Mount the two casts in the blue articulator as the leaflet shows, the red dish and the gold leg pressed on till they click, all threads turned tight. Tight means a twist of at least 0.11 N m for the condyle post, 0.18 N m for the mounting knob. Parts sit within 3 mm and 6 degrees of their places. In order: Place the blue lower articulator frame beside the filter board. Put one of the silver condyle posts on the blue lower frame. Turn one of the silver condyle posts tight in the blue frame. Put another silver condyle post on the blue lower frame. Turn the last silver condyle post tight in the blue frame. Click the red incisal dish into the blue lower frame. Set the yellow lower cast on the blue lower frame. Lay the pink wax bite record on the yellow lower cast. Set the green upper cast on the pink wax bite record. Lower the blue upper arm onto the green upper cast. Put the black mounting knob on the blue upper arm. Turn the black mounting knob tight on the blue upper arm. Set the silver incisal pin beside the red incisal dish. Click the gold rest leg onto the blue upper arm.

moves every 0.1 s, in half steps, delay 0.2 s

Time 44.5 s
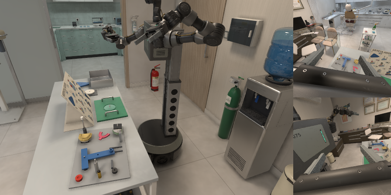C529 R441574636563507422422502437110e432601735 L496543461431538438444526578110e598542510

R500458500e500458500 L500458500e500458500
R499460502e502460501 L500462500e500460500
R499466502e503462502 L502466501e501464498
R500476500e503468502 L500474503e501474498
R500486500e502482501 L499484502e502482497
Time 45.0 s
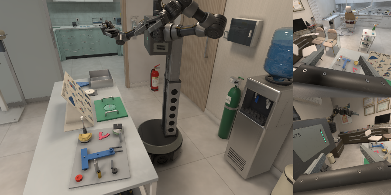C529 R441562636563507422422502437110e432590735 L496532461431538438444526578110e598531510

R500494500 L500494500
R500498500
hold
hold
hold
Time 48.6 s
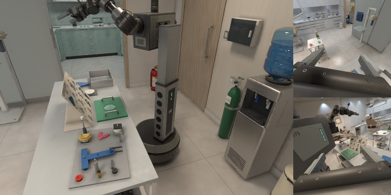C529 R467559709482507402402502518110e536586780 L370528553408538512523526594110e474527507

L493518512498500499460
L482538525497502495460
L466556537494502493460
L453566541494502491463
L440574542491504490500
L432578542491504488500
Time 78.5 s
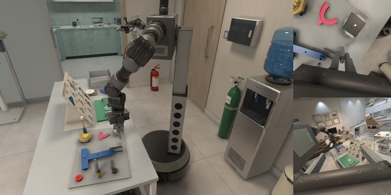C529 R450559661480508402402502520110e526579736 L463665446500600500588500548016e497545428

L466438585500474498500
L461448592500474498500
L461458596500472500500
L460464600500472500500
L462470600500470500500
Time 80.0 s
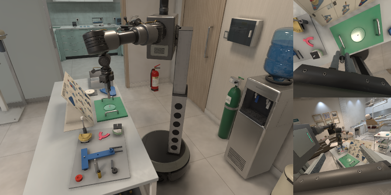C529 R450559662480508402402502520110e525579736 L436636516500600500527500596016e440543461

L460500606500460500500e441482612
L458500606500462500500e449476613
Re498506498 L458500606500462500500
L460504606500462500500
L460508604500464502500
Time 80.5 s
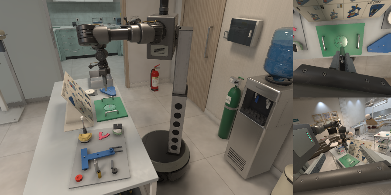C529 R450559661480508402402502520110e526579736 L425635543500600500493500600016e423540489

L458508604502466502500
L460512604502466500500
L460516602502466500500
L460520602500468502500
L460522602500470502500e506520609
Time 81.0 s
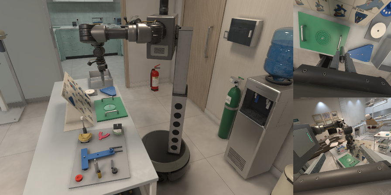C529 R450559662480508402402502520110e525579735 L415637570500600500461500592016e418543515

L460526600500472502500e513520610
L461532598500474502500
L463542594500474502500
L464550586502476502500
L467558577502476502500
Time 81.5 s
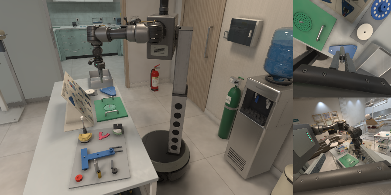C529 R450559662480508402402502520110e525579735 L404644596500600499438501578016e420549544

L475560556500480502500
L484560538500484502500
L490554519500490502500
L493546505500494502500
L496528498
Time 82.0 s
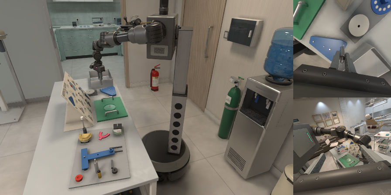C529 R450559662480508402402502520110e525579735 L398658614501600500424501565016e433563571

R500500498
hold
hold
hold
hold
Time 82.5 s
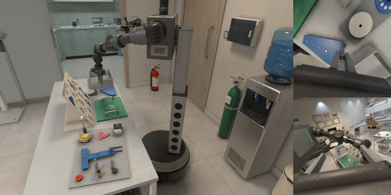C529 R450559662480508402402502520110e525579735 L397664615500600500422500563016e439569577

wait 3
L498502496
L498506496
L498510496
L500510498
L500512500
L500514500e506508503
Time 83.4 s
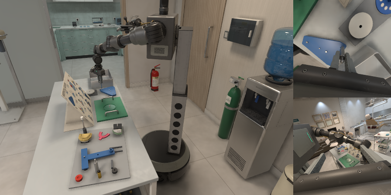C529 R450559662480508402402502520110e525579735 L397665614500600500422500563016e440570577

L502514500e502506500
L500512498e502506498
L500508498
hold
hold
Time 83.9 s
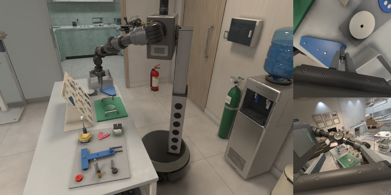C529 R450559662480508402402502520110e525579735 L397668614500600500422500563016e441573578

hold
L500502498500542500500
L500502498500584500500
L500502498500604500500
L500504498500606500500e489486493
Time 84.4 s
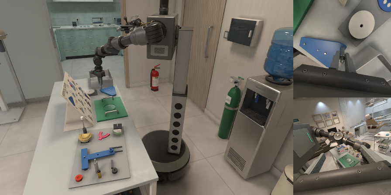C529 R450559662480508402402502520110e525579735 L397668614500600500429500570016e441572578

L500504498500606500500e496496498
L500504498500608500500e502504500
L500504498500608500500e500504500
L500502498500608500500e500504500
L500502498500606500500
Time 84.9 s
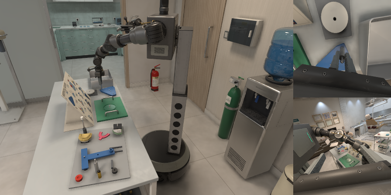C529 R451559662480507402402502520110e525579735 L397669614500600500514500599016e438569576

L500504498500606500500e500502500
L500504498500606500500e502506502
L500502498500606500500e502506502
L500502498500606500500e502504500
L500504498500606500500e502504502
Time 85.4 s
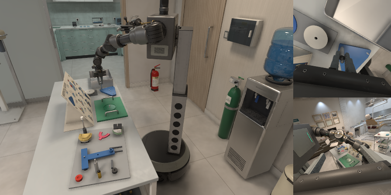C529 R450559662480508402402502520110e525579735 L397669614500600500584500555016e438569575

L500504498500606500500e502504502
L500504498500606500500e500500500
L500502498500608500500e498498500
L500502498500600500500
L500502498500564500500
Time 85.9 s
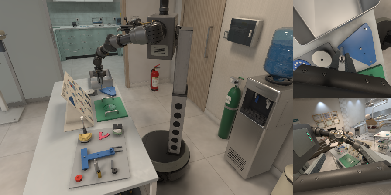C529 R451559662480508402402502520110e525579735 L397669614500600500590500456016e438569576

hold
hold
L500502498500500500500
hold
L500504498500500500511
hold
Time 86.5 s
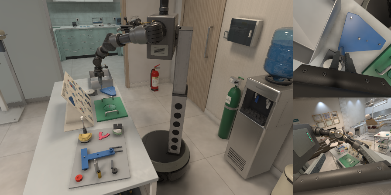C529 R450559662480508402402502520110e525579735 L397669614500600500559500420016e437567575

hold
hold
L500498500
L502496500
L500494500500476500500
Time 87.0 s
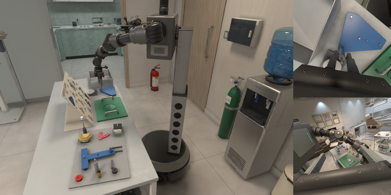C529 R450559662480508402402502520110e525579735 L397669614500600500559500420027e437567575

L500496500500434500500
L500500500500402500500
L500502500500392500500
L500500500500390500500
L502500498500390500500e515518512
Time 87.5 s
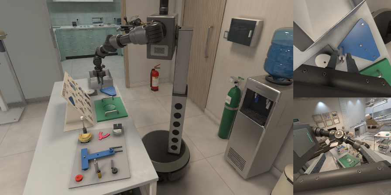C529 R450559662480508402402502520110e525579735 L397669614500600500590500457027e438569575

L502500498498390500500e507506507
L500500500498390500500e502498502
L498498500500390500500e500498500
L498498500500392500500e502500500
L500500498500390500500e498500498
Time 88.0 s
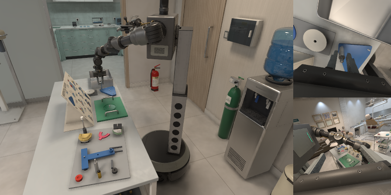C529 R450559662480508402402502520110e525579735 L397669614500600500586500551027e441572578

L500500500500390500500e498500500
L500500500500390500500e502502500
L500500500500388500500e502500500
L500500500500388500500e500500500
L500500498500388500500e500502500
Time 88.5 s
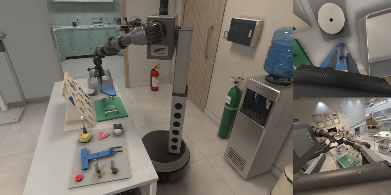C529 R450559662480508402402502520110e525579735 L397669614500600500506500600027e441573578

L500500498500390500500e500502500
L500500500500390500500e502500502
L500500500500390500500e498498500
L502498500500388500500e498498502
L500498498500388500500e498498500
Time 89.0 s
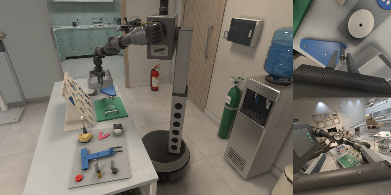C529 R450559662480508402402502520110e525579735 L397669614500600500420500560027e441573578

L500500498500390500500e502502502
L500500500500390498500e502500502
L502500500500390498500e500500500
L500498500500390500500e500500500
L500500500500388500500e498500498
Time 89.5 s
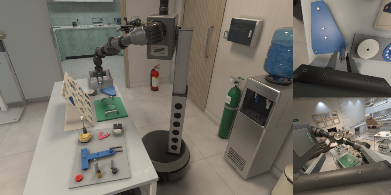C529 R450559662480508402402502520110e525579735 L397669614500600500406500467027e441573578

L500500500500390500500e500498500
L500500498500390500500e506504505
L500500500500412500500e507506505
L500500500500454500500
L500500500500488500500
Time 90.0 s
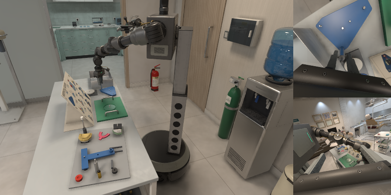C529 R450559662480508402402502520110e525579735 L397668614500600500465500406027e442573578

hold
hold
L500500500500502500472
hold
L502500500
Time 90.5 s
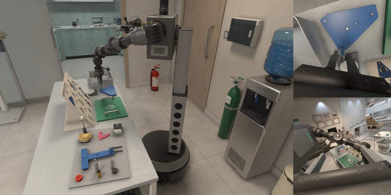C529 R450559662480508402402502520110e525579735 L397669614500600500486500401027e442573579

hold
hold
hold
hold
hold
L500502498500506500500
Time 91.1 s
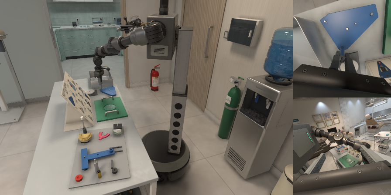C529 R450559662480508402402502520110e525579735 L397669614500600500485500401016e442573579

L500504498500542500500
L500504500500584500500
L500504500500606500500
L500504498500610500500
L500504498500612500500e491490493
L500504498500612500500e498500498
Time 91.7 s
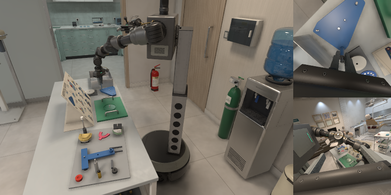C529 R451559662480508402402502520110e525579735 L397669614500600500449500414016e439570577

L500504498500612500500e502506502
L500504498500614500500e502504500
L502504498500612500500e502506502
L502504498500612500500
L500504498500612500500e500502500
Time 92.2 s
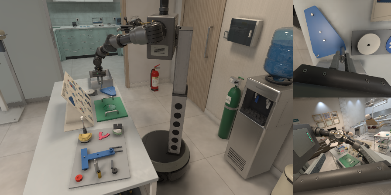C529 R450559662480508402402502520110e525579735 L397669614500600500400500494016e438569576

L500504498500614500500e502504502
L502504498500612500500e502504500
L502504498500612500500e500502500
L502504498500612500500e500504500
L502504498500612500500e500504500
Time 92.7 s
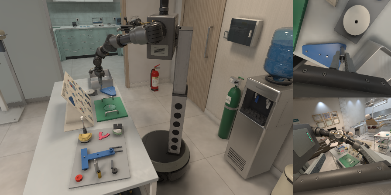C529 R450559662480508402402502520110e525579735 L397669614500600500447500585016e438569576

L502504498500612500500e500502500
L502504498500612500500e500502500
L502504498500612500500e500504500
L502504498500612500500e500502500
L500504498500612500500e500502500
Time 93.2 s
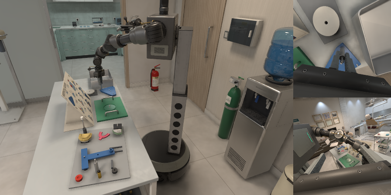C529 R450559662480508402402502520110e525579735 L397669614500600500533500595016e438569576

L500504498500612500500e500502500
L502504498500612500500e500502500
L500504498500612500500e502504500
L500504498500612500500e500502500
L500504498500614500500e500502500
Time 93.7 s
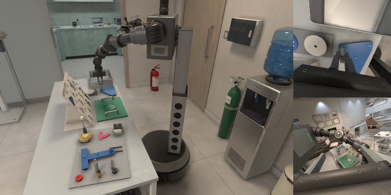C529 R450559662480508402402502520110e525579735 L397669614500600500599500516016e438569576

L500504498500612500500e498500498
L500504498500604500500
L500504498500568500500
hold
hold
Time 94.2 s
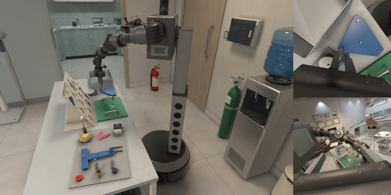C529 R450559662480508402402502520110e525580735 L397669614500600500569500428016e438568575

hold
L500504498500502500512
hold
hold
L500502500
L500498500
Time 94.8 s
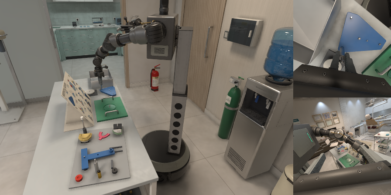C529 R450559662480508402402502520110e525580735 L397669614500600500559500419023e437567575

L500496500
L500494500500476500500
L500496500500434500500
L500500500500402500500e517528508
L500502498500390500500
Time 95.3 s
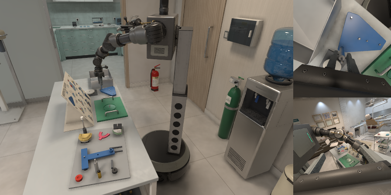C529 R450559662480508402402502520110e525580735 L397669614500600500564500423028e437567575

L500500498500390500500
L500500500500390500500e513514510
L502500500500390500500e506504505
L500500500500390500500e500498500
L500500498500388500500e502502500
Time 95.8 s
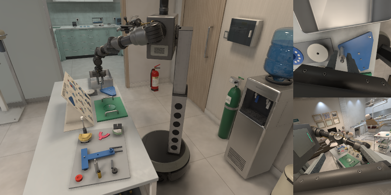C529 R450559662480508402402502520110e525580735 L397669614500600500600500495028e441573578

L500500498500390500500e498500500
L500500500500390500500e498498500
L500498500500390500500e500500502
L500500500500390500500e500500500
L500500500500388500500e500500500
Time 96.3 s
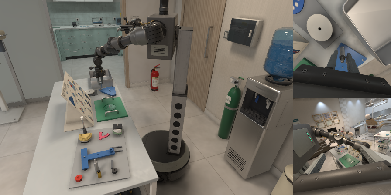C529 R450559662480508402402502520110e525579735 L397669614500600500552500586028e441573578

L500500500500390500500e500500500
L500500500500390500500e502500502
L500500500500390500500e498498500
L500498500500388500500e498498500
L500500498500390500500e500502500
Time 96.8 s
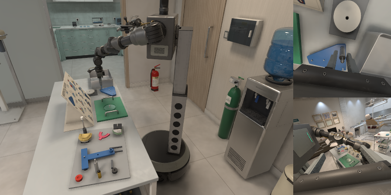C529 R450559662480508402402502520110e525579735 L397669614500600500458500591028e441573578

L500498498500390500500e500500500
L502500500500390498500e502500502
L500500500500388500500e502500502
L500500500500388500500e500500500
L502500498500390500500e496498498
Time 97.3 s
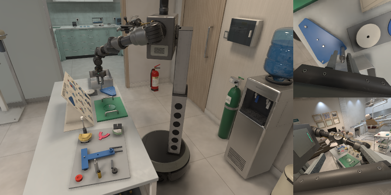C529 R450559662480508402402502520110e525579735 L397669614500600500401500516028e441573578

L500500498500390500500e498498498
L500500500500390500500e502500502
L500500500500390500500e500500500
L500500500500390500500e504504502
L500498500500412500500e502502502
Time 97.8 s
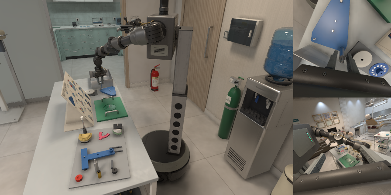C529 R450559662480508402402502520110e525579735 L397669614500600500433500426028e441573578

L500500500500454500500
hold
hold
hold
L502498500502502500472
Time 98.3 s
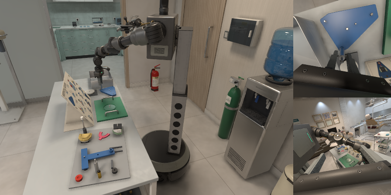C529 R450559662480508402402502520110e525580735 L397669614500600499486499401028e442573579

hold
L498498498500500500500
hold
L500502498
hold
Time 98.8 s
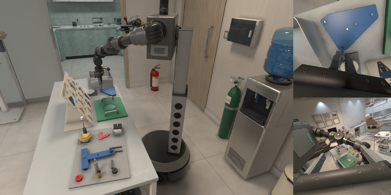C529 R450559662480508402402502520110e525580735 L397669614500600500485500401017e441573578

L498504498500524500500
L498504500500566500500
L498504500500598500500
L500504500500610500500
L500504500500612500500e491486493
